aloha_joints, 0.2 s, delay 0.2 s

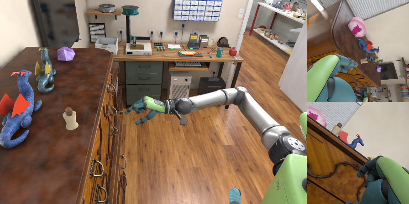R joints 101 63 -93 108 15 -20 81, 660 -197 66, 74 35 -57, 52 25 82, 38, tips 15 10 124, 15 83 126, 6 44 74, -10 40 66, -21 40 59. L joints 80 64 -3 114 96 -84 132, 386 280 332, 36 -92 13, -87 -29 39, 96, tips 15 12 123, 21 -106 124, 4 -106 125, -13 -107 122, -28 -104 102. Camera 410 468 635, 20 -80 -57, -96 -27 4
[1.404, 1.112, -0.047, 1.998, 1.676, -1.463, 2.305, 1.00, 0.015, 0.012, 0.123, 0.021, -0.106, 0.124, 0.004, -0.106, 0.125, -0.013, -0.107, 0.122, -0.028, -0.104, 0.102, 1.762, 1.094, -1.622, 1.891, 0.254, -0.357, 1.416, 0.39, 0.015, 0.010, 0.124, 0.015, 0.083, 0.126, 0.006, 0.044, 0.074, -0.010, 0.040, 0.066, -0.021, 0.040, 0.059]

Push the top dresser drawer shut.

done
